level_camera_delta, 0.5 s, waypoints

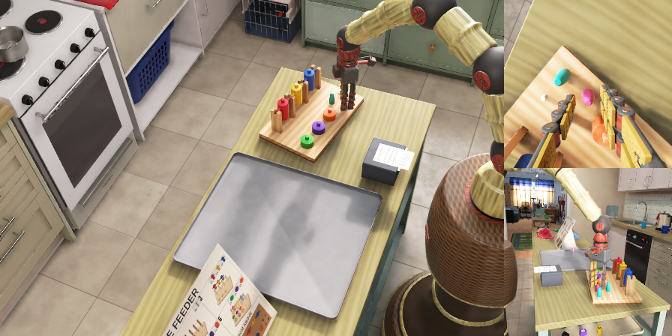R 215 1516 1516, 0 100 0, 18 1 -98, 38. Base. Camera 1580, -6 77 63, 100 7 0

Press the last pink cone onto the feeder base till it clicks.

R457445422499488502500 B500500500
